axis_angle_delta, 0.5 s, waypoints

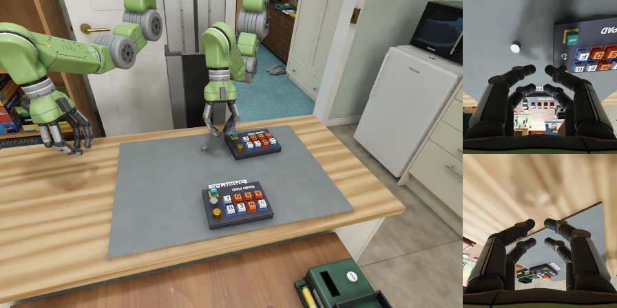R 506 -373 112, 11 22 -97, -89 46 1, 14, tips 18 -15 146, 18 15 147, -18 15 146, -18 -15 146. L 460 17 96, 30 0 -95, 0 100 0, 14, tips 18 15 146, 18 -15 146, -18 -14 146, -18 14 146. Base. Camera 1118 -107 546, -76 18 -63, 20 98 4

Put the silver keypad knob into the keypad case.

right position: 0.0 -0.1 0.0; gripper: 1.3; index: 0.0 0.0 0.0; middle: 0.0 0.0 0.0; ring: 0.0 -0.1 0.0
left position: -0.4 -5.2 -4.1; rotation: -0.54 -0.82 0.17 0.5; gripper: 1.8; thumb: 0.0 0.2 0.0; index: 0.0 -0.2 0.0; middle: 0.0 -0.2 0.1; ring: 0.0 0.2 0.1
base: 0.0 0.0 0.0
